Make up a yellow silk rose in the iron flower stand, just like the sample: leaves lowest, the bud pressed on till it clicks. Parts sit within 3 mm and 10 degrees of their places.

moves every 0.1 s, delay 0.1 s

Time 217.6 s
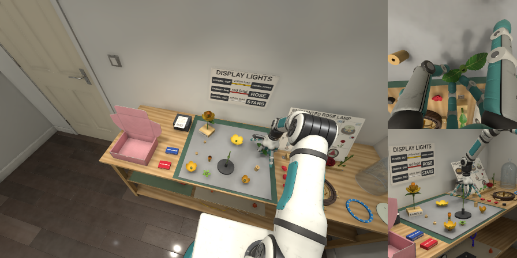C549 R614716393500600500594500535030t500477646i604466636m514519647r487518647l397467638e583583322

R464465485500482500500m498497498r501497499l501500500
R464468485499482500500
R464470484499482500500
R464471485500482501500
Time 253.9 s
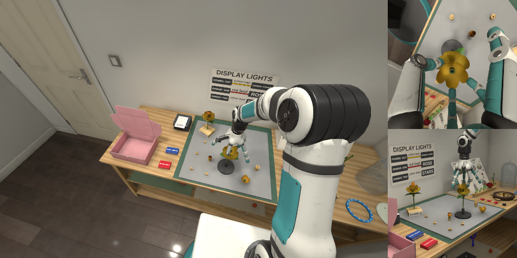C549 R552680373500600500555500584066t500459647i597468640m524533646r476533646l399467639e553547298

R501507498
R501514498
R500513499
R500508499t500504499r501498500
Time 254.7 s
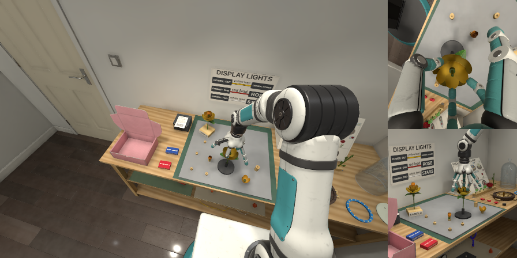C549 R552686373500600500555500584068t500458647i597468640m524534647r475534647l399467639e553550301

Rt500499500m501501500r499501500
Rt500498500m501502500r499502500
Rt500498500i502499499r499501500l498500499
Ri508497495m501501500l493498495
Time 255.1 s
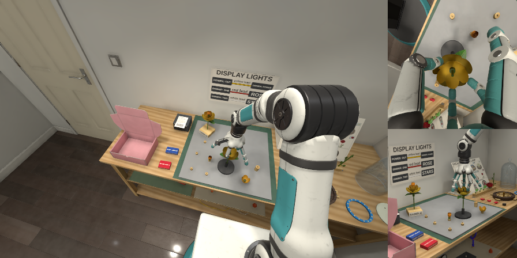C549 R552686373500600500555500584071t500456647i597468640m525535647r474536647l399467639e553550301

Ri510497493l492497494
Ri510497492l492497493
Ri508498494l494498494
Ri506498495l496499497
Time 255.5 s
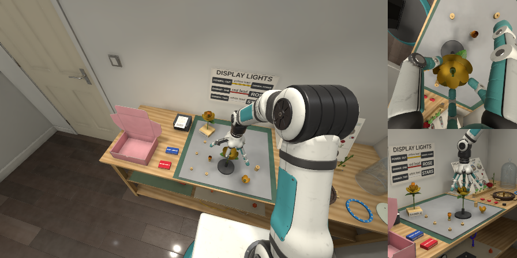C549 R552686373500600500555500584073t500456647i608465633m526536647r474536647l392465634e553550301

R501497499l496499496
R501490499
R502482498t500503500m499498500r501499500
R508477493500499500500t500506500m497496500r503496500
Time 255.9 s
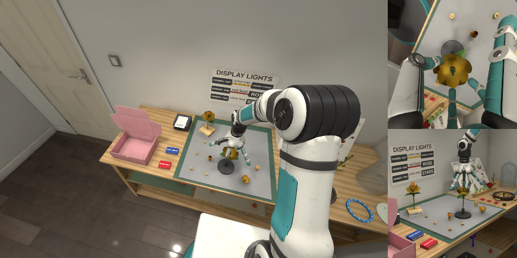C549 R552683373500600500555500584072t500456647i610464632m526536647r474536647l388464630e553548299

R516478488500497500500m497496500
R527489480500495500500t500505500m497496500r503496500
R535504472500493500500t500502500m499499500r500499500
R535518470500491500500t500509497i501500499m496494498r504494498l502500502
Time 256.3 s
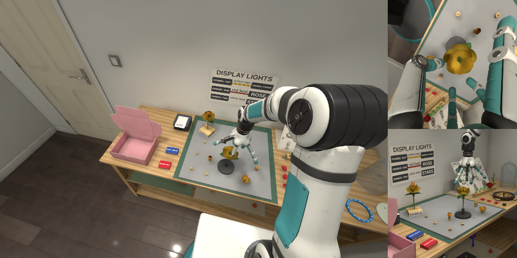C549 R561677366500600501550499587061t500462647i610464632m523531647r477532646l388464629e557543292

R530528471500490500500t500501500i503499497m499499500r501499500l499500500
R523536473500491499500t500503499i503499497m498498499r502498499l500499500
R518541476500491499500t500497501m501501501r500501501l500500499
R514543479500491500500i504499496
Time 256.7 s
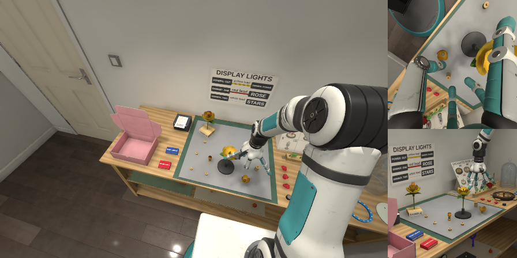C549 R573691354500600501537499593054t500466646i610464632m521529646r479529646l388463630e562546296

R510543482500492500500l498500498
R506538488500494500500
R503532493500496500500t500499500i503499497
R501522496
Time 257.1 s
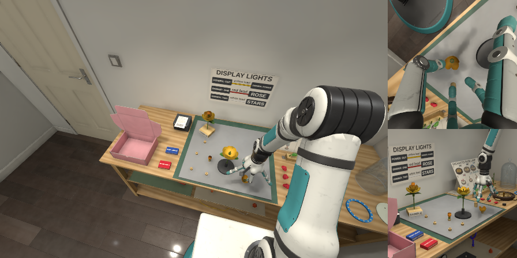C549 R576709348500600500526500597057t500464646i610464632m522530647r478530647l390464632e567555306

R500512497i504499496
R500505499
hold
R501500499
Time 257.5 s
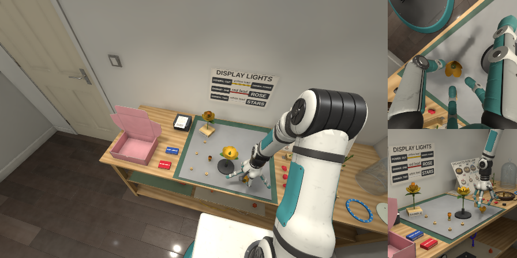C549 R576714348500600500525500597058t500463646i611464631m522530647r479530647l390464631e568558309

hold
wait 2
R500505500500499500500
R500511501
R501514501
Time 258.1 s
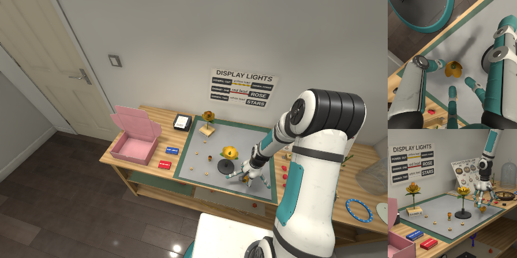C549 R576716348500600500524500597058t500463646i611464631m522530647r479530647l390464631e568560311

R501515500t500501500i502499498m499498500r501499500l498499498
R500513499t500504500m497496500r503496500
R500509499m497496500
Rt500504500m497496500r503496500
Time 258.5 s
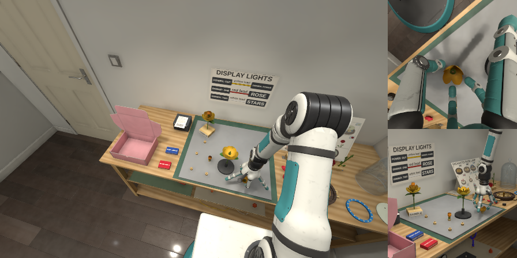C549 R576722348500600500524500597052t500466646i611464631m520528647r480528647l389464631e569564314

Rt500504500m497496500r503496500
R501499499t500504500m497496500r503496500
Rt500504500m497496500r503496500
Rt500502500m499500500r501498500
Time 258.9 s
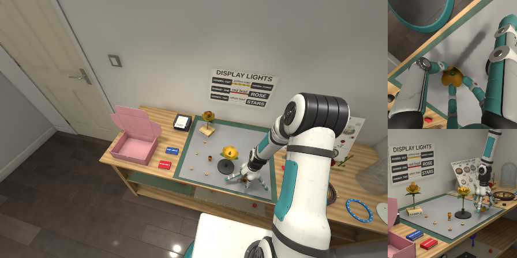C549 R577723348500600500524500597043t500470647i611464631m517524647r483524647l389464631e569564315

Rt500503499i500500499m498497499r502498499l499500499
Ri498500501m498497498l501500501
Ri497501502l502501502
R500498499i499500501l502501502
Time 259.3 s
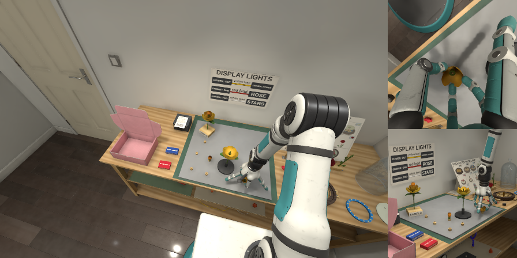C549 R577723348500600500524500597042t500471647i607465634m517523647r483523647l390464632e569564315

R500491499i501500499l502501502
R501482499
R501471499
R501460501500499500500i498501502l501500501
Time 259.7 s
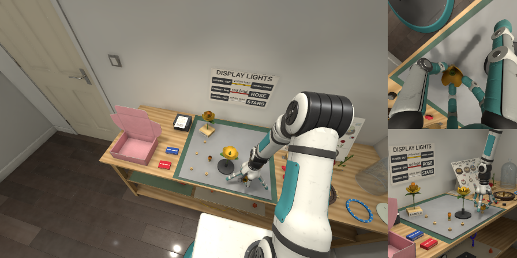C549 R577718348500600500524500597042t500471647i607466635m517523647r483523647l392465634e568559310

R499453505500497500500i496501503
R496449509500496500500
R491450513500494500500i499500500
R486452517500493500500i499500500m498498499
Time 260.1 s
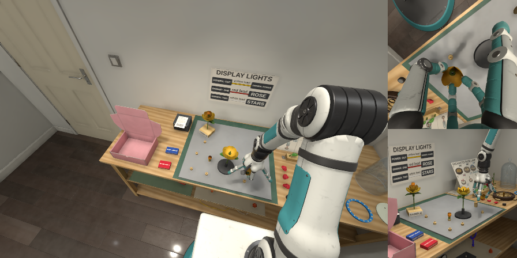C549 R575697352500600501520499598042t500471647i603467637m517523647r483523647l393465635e563547296

R481455521500492500500i499500501
R477459523500492500500
R473466526500491500500
R470474528500491501500i500500499r501498499
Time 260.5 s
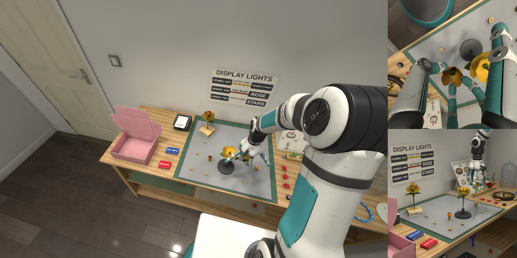C549 R566678362501600501507499600042t500471647i603466638m517523647r483523647l393465635e557542290

R472485526500492501500
R476495521500494500500
R485502513500496500500i500500501
R494506505
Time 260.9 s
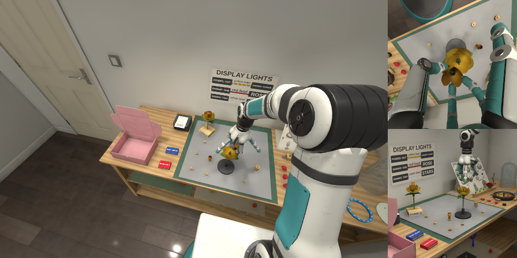C549 R554673373501600500496500600042t500471647i603466637m517523647r483523647l393465635e553545294

R499504501
R501501499i502500498
R501500499
hold
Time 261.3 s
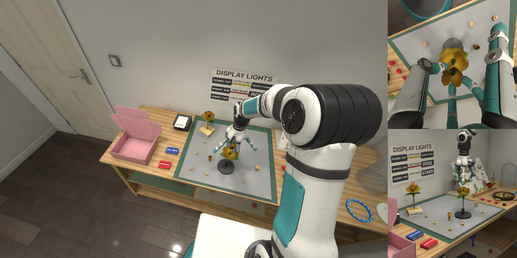C549 R553674374500600500495500600042t500471647i602467638m517523647r483523647l393465635e553546295

hold
hold
hold
R499506497
R497513495
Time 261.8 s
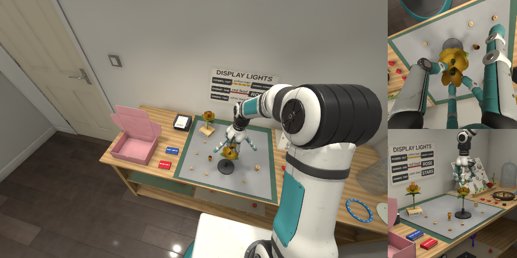C549 R553676374500600500495500600042t500471647i601468639m517523647r483523647l393465635e553546296

R497513496
R499509498
R501507499
R501505498
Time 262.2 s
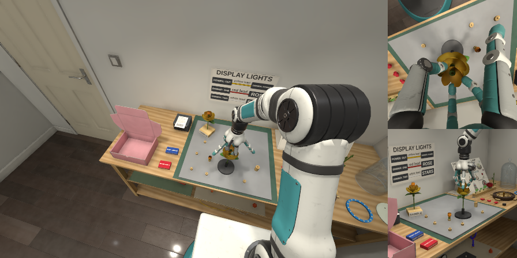C549 R552681373500600500495500600042t500471647i601468639m517523647r483523647l393465635e553548298

R501502499
Ri505498496m498499499r503498498
hold
hold
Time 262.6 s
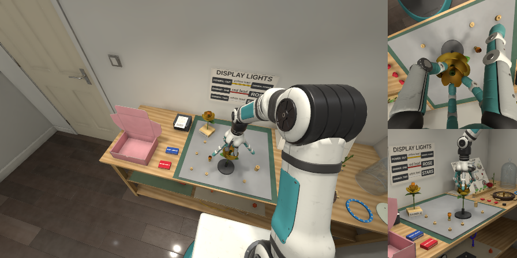C549 R552682373500600500495500600042t500471647i602467638m517523647r484523646l393465635e553548299

hold
hold
R500504498t500503498m498498499r502498499
R500508499
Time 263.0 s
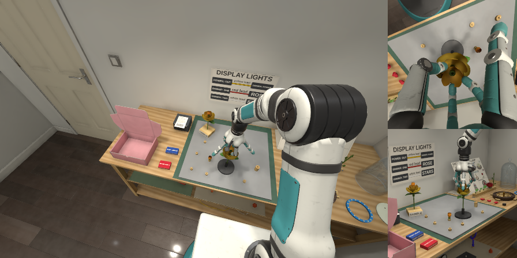C549 R552682373500600500495500600042t500471646i603467638m517524647r484523646l393465635e553548299

R501507499
R501505499m499498500r501499500
Rt500501500i501500499m500499500
Rt500499500i501500500m500501500r500500499
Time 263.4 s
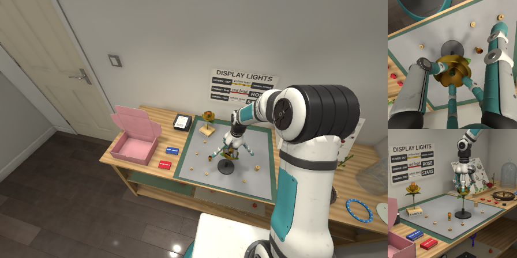C549 R552685373500600500495500600042t500471646i603467638m518524647r483524646l393465635e553549301

Rr500500499
Rt500499500m500501500r499501500
Ri501500500
hold
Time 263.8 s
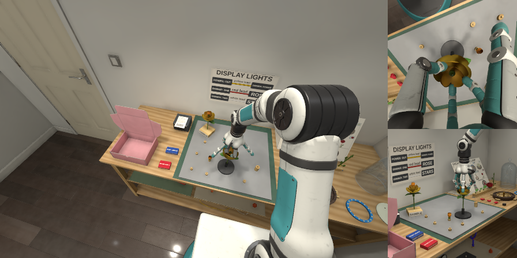C549 R552685373500600500495500600044t500470646i604467637m518525647r483525646l393465635e553549301

Ri499500501
hold
R501498498
R501491498i501500499
R500482499i510497491m499498500r500499501l494498494
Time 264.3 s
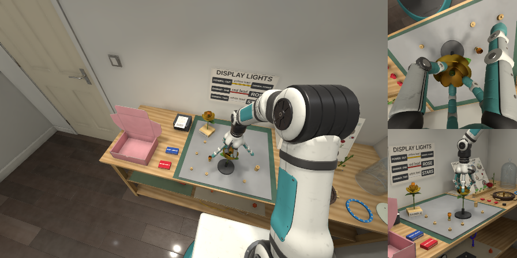C549 R552684373500600500495500600045t500470646i603467638m518525647r482525646l393465635e553549300

R497475501500498500500t500504501m497496500r502496501
R492475505500496500500r502496500
R480486512500492500500t500500499m499498499r501499499
R470500518500488500500t500513493i504499497m492489494r508489494l498499498
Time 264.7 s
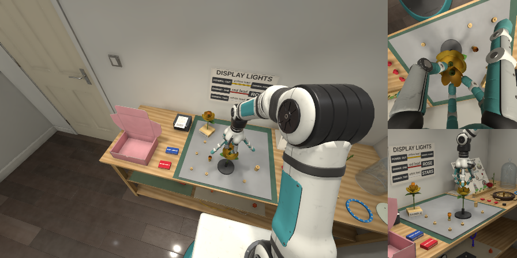C549 R549675375500600501491500600042t500470648i608465634m517523648r483523648l391465633e551547297

R466516521500485500500t500525486i500499500m486481488r514482488l501500501
R466527521500484501500t500526485i496501503m485480486r515480487l504501503
R470535518500485501500t500527484i493502506m484479485r516479486l505502504
R475539513501486500500t500524485i494502505m486484488r517478485l505502504
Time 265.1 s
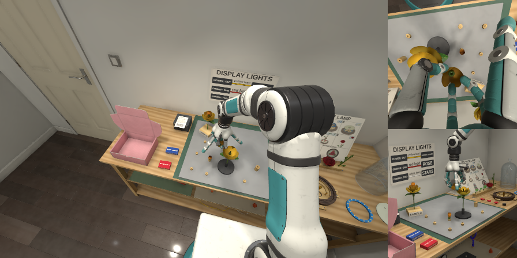C549 R534684384500600500468500595036t500474645i607465635m515518645r483523646l394465636e544557309

R480543505501488500500t500523486i494502505l506502504
R486543497500492501500i496501503l506502504
R496538492501496501500t500524486m485484488r517477484
R504530489m484483487r517476483l505502503
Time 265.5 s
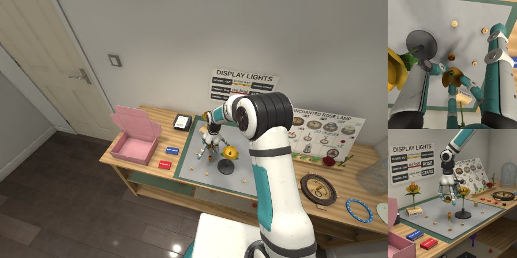C549 R526703386500600500454500589036t500474644i601467639m515519645r483523646l401468640e540567317

R505520491
R503512495500500500500m484484487l504501502
R502505498l503501502
R501501499
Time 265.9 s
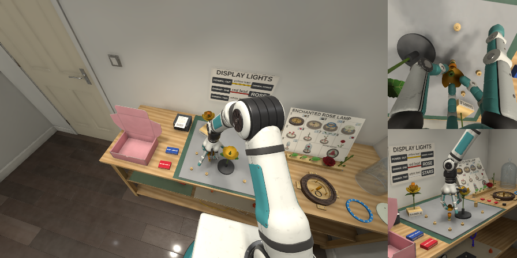C549 R527711383500600500453500588036t500475644i600467640m514519645r483523646l406469643e540570319

Rl503501501
Rm484484488r518476483l501500500
hold
Rm484485488r519476483l502501501
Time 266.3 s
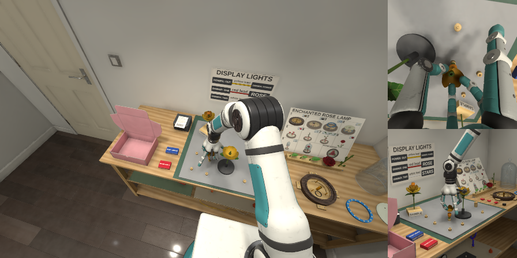C549 R527712383500600500453500588036t500475644i600467640m514519645r482522646l408470644e540570319

hold
hold
R501493499t500518490i499501501m486489491r515482488l502501501
R501488499t500512495m489494495r512486492l502500501
R501487499t500508497m492498497r510489494
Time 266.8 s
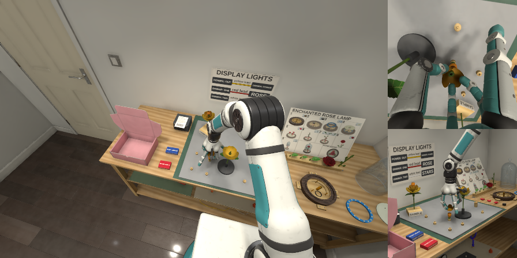C549 R527709383500600500453500589036t500474644i600468640m514519646r482523647l411471645e540568318

R500489498t500505498m494500498r509491495l501500500
Rt500503499m496501499r508493496
Rt500502499m497502499r507494496
R501499500t500501500m498502500r507495497l499500499
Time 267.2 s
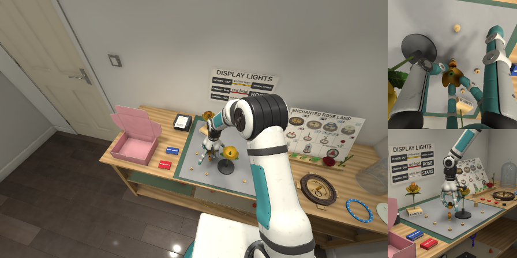C549 R527707383500600500453500589035t500474645i599468641m512521646r485520645l412471646e540567317

Ri501499499m500498500r504497498l497499499
Ri502499498m502497500r499500501l495499498
Rt500498502i514495488m503499501r496503503l476492484
Rt500501502m500498501r498501503
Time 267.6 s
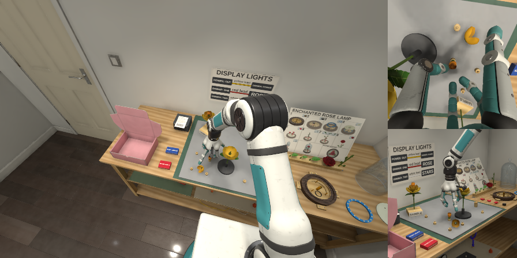C549 R527707384500600500453500589032t500474646i600467640m513519646r487519645l404469642e540567317

Rt500503501i513496489m499497501r500499502
Rt500505500m498497500r502497500
Rt500506500m497496500r503496500
Rt500505500m497496500r503496500
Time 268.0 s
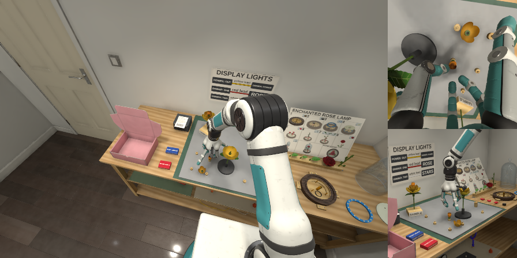C549 R527707384500600500453500589026t500478647i610464632m512517646r487517647l388463630e540567317

Rt500505500m497496500r503496500
Rt500505500m497496500r503496500
Rt500505500m497496500r503496500
Rt500505500m497496500r503496500
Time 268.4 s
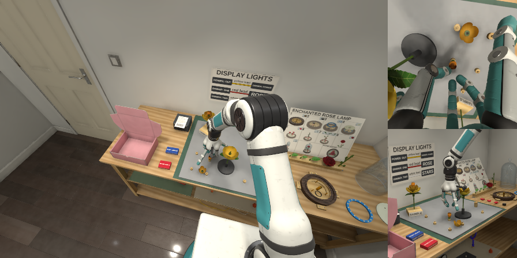C549 R527707384500600500453500589015t500485647i610464632m509512647r491513647l387463629e540567317

Rt500505500m497495500r503495500
Rt500505500m497495500r503495500
Rt500505500m496495500r504495500
Rt500506499m495494501r505494501
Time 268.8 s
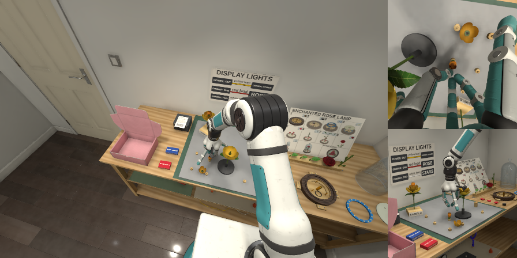C549 R527707384500600500453500589004t500491647i610464632m506507648r493508648l387463629e540567317

R497500500t500497500i504499496m500501500r500502499
R490502502t500491500m503507498r497506498
R480507500500503500500t500488500m505510497r495510498
R469513495500507500500t500488500i503499497m507512499r494511499
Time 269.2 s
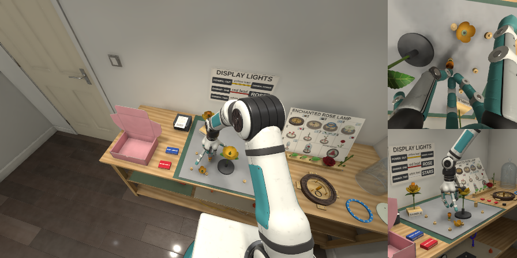C549 R522708384500600500455500589012t500485647i611464631m508510647r491511647l387463629e537569318

R466515487500510500500t500489500m508511500r493510500
R471513478501513500500t500489500m508511500r493510500
R483506471501516501500t500489500m507510500r493510500
R498498467500517501500t500489500m507509500r493509500
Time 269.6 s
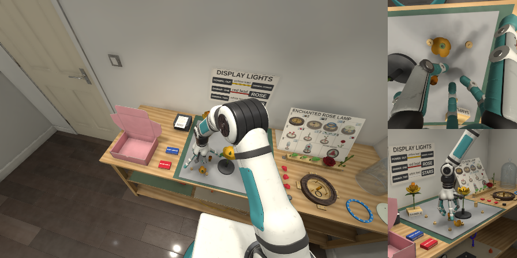C549 R510714376500600501474500596042t500471647i612464630m517523646r483523647l387463629e530570316

R508496468500516500500t500493500
R511501473500513500500
R510506481500509500500
R506509491
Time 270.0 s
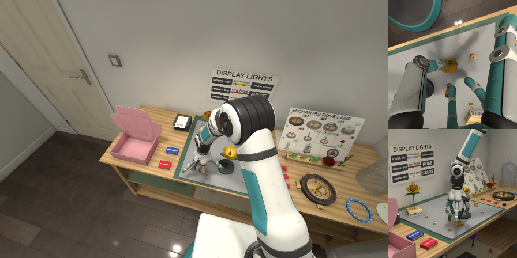C549 R514715365500600501494499600056t500464647i612464630m521529647r479529647l387463629e531565314

R502507497
R501504498
hold
R501499499500500501500
